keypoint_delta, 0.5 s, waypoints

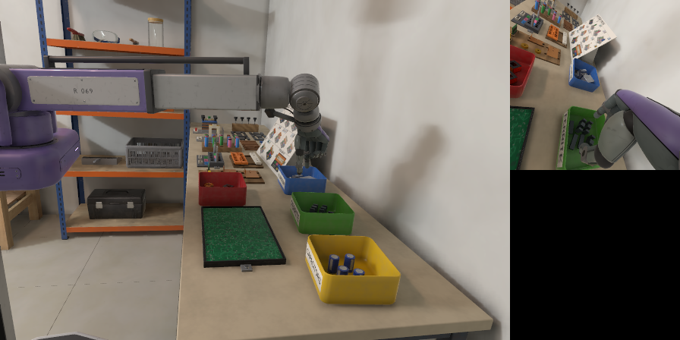R 148 242 879, 0 100 0, 43 0 90, 30, tips 15 14 122, 15 81 123, 6 36 86, -9 31 78, -18 32 71. Base. Camera 417, 2 28 96, 100 -6 0

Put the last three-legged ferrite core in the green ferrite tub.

done
